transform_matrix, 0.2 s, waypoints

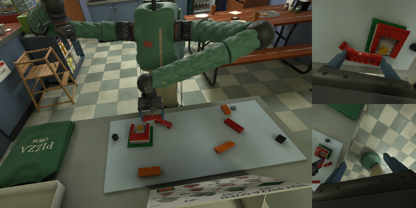R 577 -324 385, 0 0 -100, -52 -85 0, 110. L 725 97 101, -1 1 -100, 20 -98 -1, 94. Base. Camera 1290 279 715, -72 -20 -66, -20 98 -8
right matrix: 0.852 -0.523 0.001 0.577 -0.523 -0.852 0.004 -0.324 -0.001 -0.004 -1.000 0.385; gripper: 0.110
left matrix: 0.980 0.199 -0.009 0.725 0.199 -0.980 0.009 0.097 -0.007 -0.010 -1.000 0.101; gripper: 0.094
base: 0.000 0.000 0.000

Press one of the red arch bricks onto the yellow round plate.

right matrix: 0.852 -0.523 0.001 0.577 -0.523 -0.852 0.003 -0.324 0.000 -0.003 -1.000 0.385
left matrix: 0.980 0.199 -0.005 0.750 0.199 -0.980 0.005 0.037 -0.004 -0.006 -1.000 0.093; gripper: 0.085
base: 0.000 0.000 -0.001
